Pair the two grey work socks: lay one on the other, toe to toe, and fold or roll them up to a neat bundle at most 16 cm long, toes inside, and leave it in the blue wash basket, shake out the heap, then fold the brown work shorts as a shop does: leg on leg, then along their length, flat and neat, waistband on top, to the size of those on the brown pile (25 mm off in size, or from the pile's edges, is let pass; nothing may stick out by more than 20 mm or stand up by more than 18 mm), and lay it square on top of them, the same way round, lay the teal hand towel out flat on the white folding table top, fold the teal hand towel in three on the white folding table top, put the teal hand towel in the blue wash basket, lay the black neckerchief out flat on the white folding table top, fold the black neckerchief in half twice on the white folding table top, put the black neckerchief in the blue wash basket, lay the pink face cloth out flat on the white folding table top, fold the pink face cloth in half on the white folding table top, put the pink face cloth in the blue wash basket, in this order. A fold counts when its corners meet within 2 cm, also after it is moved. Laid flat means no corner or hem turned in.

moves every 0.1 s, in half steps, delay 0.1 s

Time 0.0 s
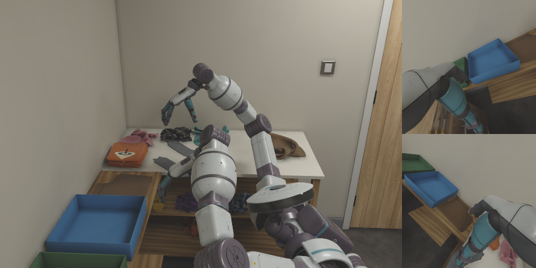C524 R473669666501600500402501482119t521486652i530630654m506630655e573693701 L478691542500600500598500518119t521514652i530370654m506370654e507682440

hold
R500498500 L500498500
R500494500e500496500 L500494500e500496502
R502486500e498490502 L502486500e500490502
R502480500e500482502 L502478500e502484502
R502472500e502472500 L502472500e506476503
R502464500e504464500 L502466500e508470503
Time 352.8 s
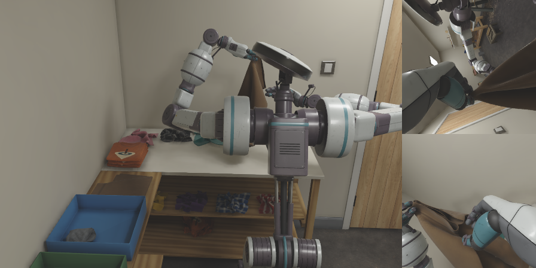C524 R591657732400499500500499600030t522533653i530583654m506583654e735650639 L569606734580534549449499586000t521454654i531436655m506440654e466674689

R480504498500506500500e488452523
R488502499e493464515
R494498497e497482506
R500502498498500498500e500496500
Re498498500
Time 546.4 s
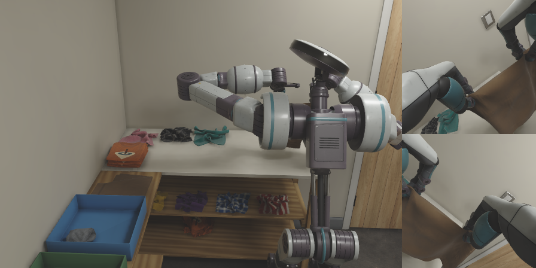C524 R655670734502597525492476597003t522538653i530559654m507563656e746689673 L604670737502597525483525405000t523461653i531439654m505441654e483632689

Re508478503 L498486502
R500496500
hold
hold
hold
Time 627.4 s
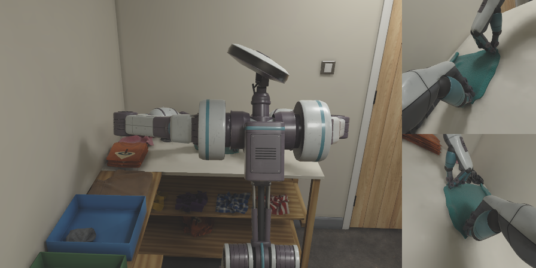C524 R554751753498600503429497571000t520555653i532562655m505557652e668681670 L500750756502600503435503424000t520446652i531438655m506441653e408667652

R523508466 L505508466498510500500
R523508466 L503508466498510500500
R523508466498498500500 L503508466498510500500
R523508466498496500500 L505508466498508500500
R525508466 L503508466500508500500
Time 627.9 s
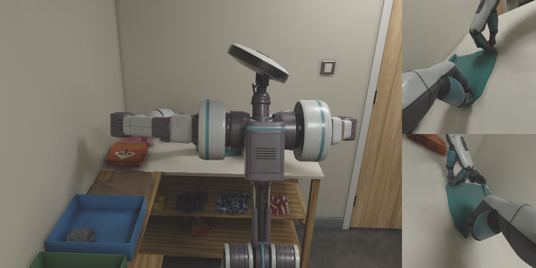C524 R558751744498600502428497569000t520555652i532563655m505557652e675682665 L502750748502600502429503430000t520446652i531438655m506441653e406667649

R525508466498498498500 L503508466500510502500
R523508470498498498500 L503508470498508502500
R519508472498498498500 L502508474498506502500
R516508479498498498500 L502508480498506500500
R513508485 L499508484
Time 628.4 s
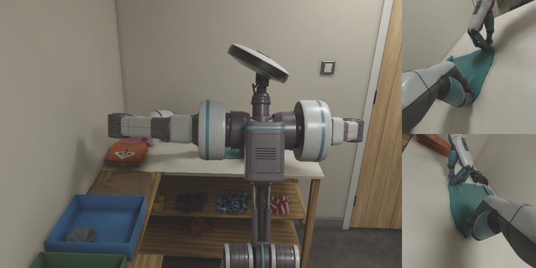C524 R562751736498600502426497567000t520556652i532563655m505557652e680682660 L504750740502600502425503434000t520445652i531438655m506441653e404667646

hold
R506508497
R504508498
hold
R503508492 L497508490
R496508453498502500500 L494508451500502502500
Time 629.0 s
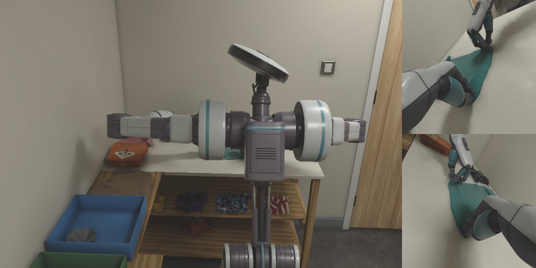C524 R563751735498600502426498567000t520556652i532563655m505557652e681682660 L504750739503600502424503435000t520445652i531438655m506441653e403667646

R490508413498506500500 L492508409
R488508388 L486508384
R488508386 L484506384498500502500
R489506403 L485506402
R491508421 L489508419
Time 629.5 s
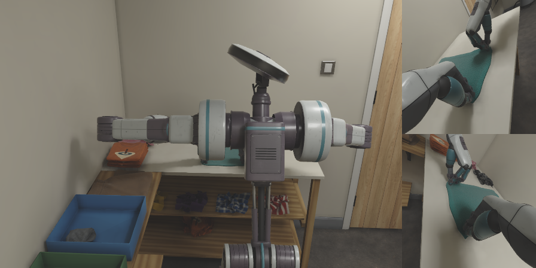C524 R560751710498600502428497569000t520556652i532563655m504557652e687687651 L502750714502600502423503436000t520445652i531438655m506441653e394665630

R492508437 L490508435
R493508445 L489508445
R492508457 L490508457
R495508467 L491508467
R498508482 L494508481
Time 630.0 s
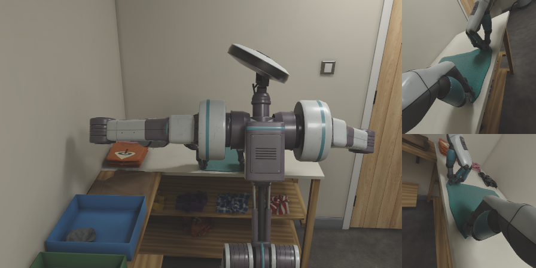C524 R558751698498600502428497569000t520556652i532563655m504557652e688691648 L500750701502600502423503436000t520445652i531438655m506441653e390662621

hold
hold
hold
R500502500e498506496 L498502498
R500488502500500498500e494516481 L498488500500500500500e501502490
R502470504502500498500e491514471 L498470502e501496484
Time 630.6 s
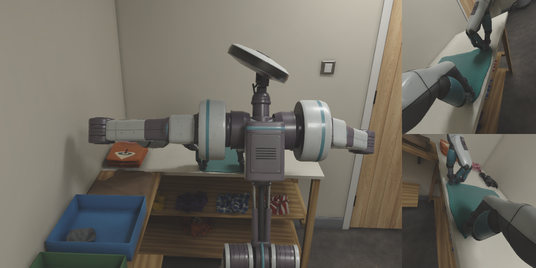C524 R558751697498600501428498569000t520556652i532563655m505557652e688693646 L499750701502600501423502436000t520445652i531438655m506441653e390662620

R502448504e489502467 L500450504502500500500e502484482
R502438502502500500500m502493496e489490469 L500438502e504476482
R500440502e488480473 L500440502502500500500e504472482
R500452502t502496501i498499500m501506502e488474475 L500450502t502503501i498499500m500495502e505470486
R500454502502500500500i498502500m501507502e488470475 L500454502i498498500e507470489
